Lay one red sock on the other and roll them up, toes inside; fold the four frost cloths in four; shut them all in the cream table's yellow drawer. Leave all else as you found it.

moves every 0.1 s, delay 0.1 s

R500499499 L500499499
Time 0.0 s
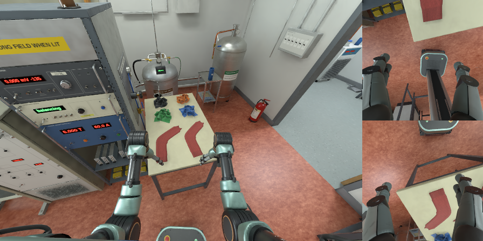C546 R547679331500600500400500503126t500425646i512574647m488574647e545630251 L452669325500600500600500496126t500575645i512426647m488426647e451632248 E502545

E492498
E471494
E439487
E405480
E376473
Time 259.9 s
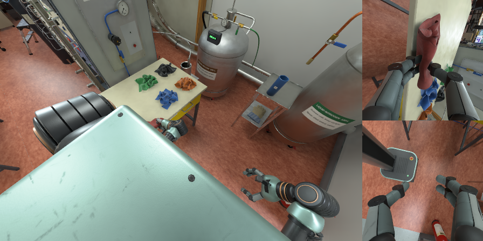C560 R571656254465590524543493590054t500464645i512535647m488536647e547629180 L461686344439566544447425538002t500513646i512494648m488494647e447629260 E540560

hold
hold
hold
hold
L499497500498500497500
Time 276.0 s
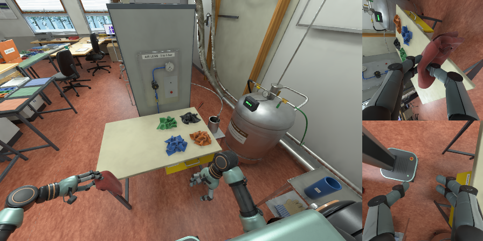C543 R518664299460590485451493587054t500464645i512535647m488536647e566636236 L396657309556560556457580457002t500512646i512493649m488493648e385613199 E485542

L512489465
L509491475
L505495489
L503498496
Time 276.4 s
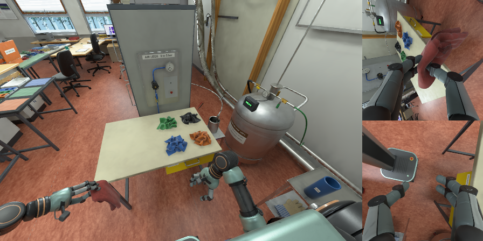C542 R518664299460590485451493587054t500464645i512535647m488536647e566636237 L400653296556560557457580457002t500512646i512493649m488493648e375596187 E485542

hold
hold
hold
hold
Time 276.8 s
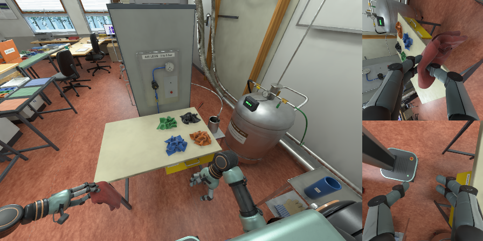C542 R518664299460590485451493587054t500464645i512535647m488536647e566636236 L401653295556560556458580457002t500512646i512493649m488493648e374594186 E485542

hold
R501500500
R500501502501501500500
R499504505502502501500
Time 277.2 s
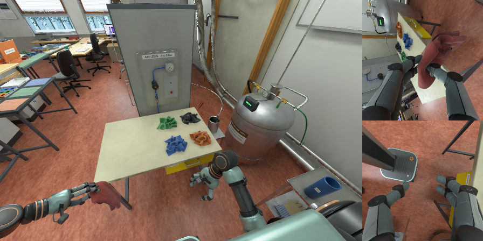C542 R518664299460590485451493587054t500464645i512535647m488536647e566636236 L401653295556560556457580457002t500512646i512493649m488493648e374594186 E485542

R498506508503504501500
R499508511504505501500
R498511515505506501500
R498513518506507502500
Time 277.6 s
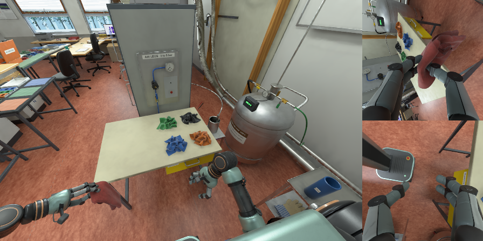C542 R517666302459590490455489589054t500464645i512535647m488536647e565636236 L401653295556560556458580457002t500512646i512493649m488493648e374594186 E485542

R497515521507508502500
R498517523508509502500
R499518525509510501500
R501519527510511501500
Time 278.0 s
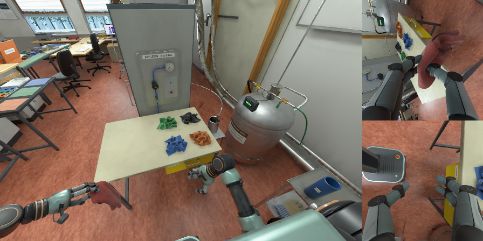C542 R516672311456590503465480591055t500464645i512535647m488536647e565636236 L401653295556560556458580457002t500512646i512493649m488493648e374594186 E485542

R503520529512511501500
R505521530513511501500
R506521530514511500500
R508520529514511500500
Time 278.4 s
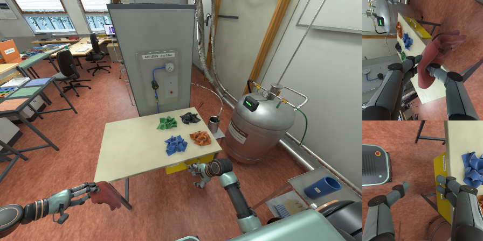C542 R516681324457587523479466592055t500464645i512535647m488536647e565636235 L401653295556560556458580457002t500512646i512493649m488493648e374594186 E485542

R509519527515510499500
R511518526516509499500
R512517524516509499500
R513516522517508498500
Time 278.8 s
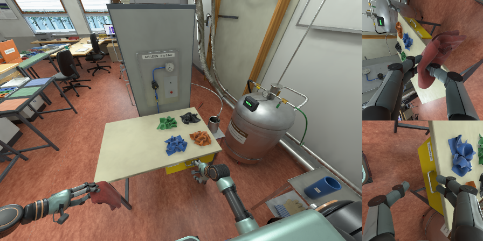C542 R520689336462581545491448585055t500464645i512535647m488536647e564636233 L401653295556560556458580457002t500512646i512493649m488493648e374594186 E485542

R513514519517508498500
R512511516517506498500
R511509513517505498500
R511507510517504497500
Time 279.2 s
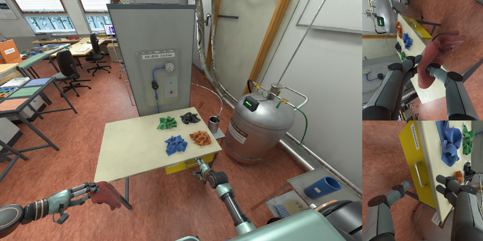C542 R525695345470569566498430571055t500464645i512535647m488536647e563635232 L401653295556560556457580457002t500512646i512493649m488493648e374594186 E485542

R509505507517504498500
R508503504516503498500
R506502501515501498500
R505501498515500498500
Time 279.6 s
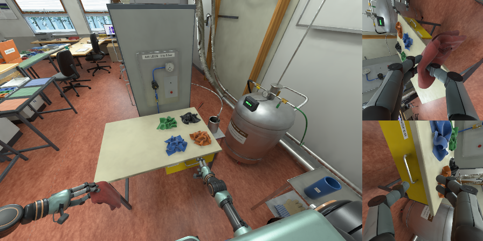C542 R528697349476552582499415553055t500464645i512535647m488536647e561635230 L401653295556560556457580457002t500512646i512493649m488493648e374594186 E485542

R503500496514500499500
R502499494513500499500
R501498493511499500500
R500498492510499500500
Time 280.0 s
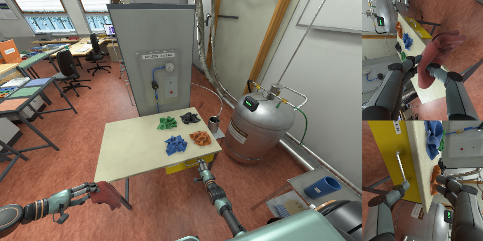C542 R529697348477536590496407536055t500464645i512535647m488536647e560635229 L401653295556560556458580457002t500512646i512493649m488493648e374594186 E485542

R499497493509498500500
R499497493508498500500
R500497493507499500500
R500498494506499500500
